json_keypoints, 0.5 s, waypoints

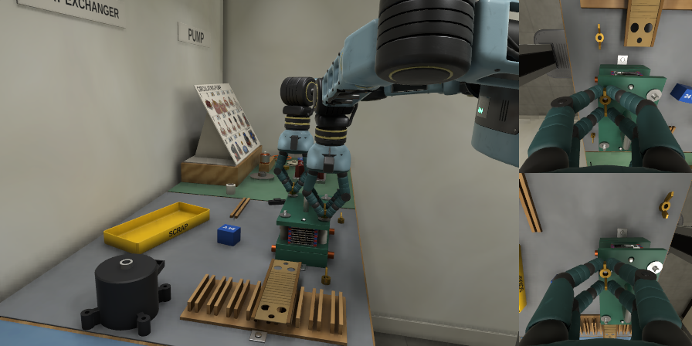R 493 -108 120, 0 6 -100, -100 1 0, 1, tips 19 -9 131, 19 8 132, -19 9 131, -19 -8 131. L 415 35 120, 0 -6 -100, 100 -1 0, 1, tips 19 7 131, 19 -10 131, -19 -8 131, -19 9 131. Base. Camera 420 773 374, 17 -95 -25, -98 -18 3
{"right": {"points": [492.7, -114.8, 240.0, 503.3, -107.7, 120.2, 482.7, -107.4, 120.2], "thumb": [18.6, -9.1, 131.2], "index": [18.6, 7.6, 132.0], "middle": [-18.6, 9.1, 131.3], "ring": [-18.6, -8.3, 130.9]}, "left": {"points": [415.1, 42.6, 240.1, 425.5, 35.0, 120.4, 404.8, 35.1, 120.3], "thumb": [18.5, 7.4, 130.6], "index": [18.6, -9.5, 131.0], "middle": [-18.6, -8.0, 131.0], "ring": [-18.6, 9.4, 130.9]}, "base": [0.0, 0.0, 0.000]}

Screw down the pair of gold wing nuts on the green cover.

{"right": {"points": [492.2, -159.8, 235.6, 523.7, -111.2, 126.1, 462.1, -110.4, 126.0], "thumb": [18.6, -28.6, 130.9], "index": [18.6, 29.7, 130.7], "middle": [-18.6, 28.9, 130.9], "ring": [-18.6, -28.5, 130.6]}, "left": {"points": [415.7, 87.4, 236.1, 445.8, 38.0, 126.6, 384.6, 38.9, 126.5], "thumb": [18.5, 28.8, 130.5], "index": [18.6, -28.7, 131.0], "middle": [-18.6, -28.1, 130.9], "ring": [-18.6, 28.1, 130.9]}, "base": [0.0, 0.1, 0.000]}
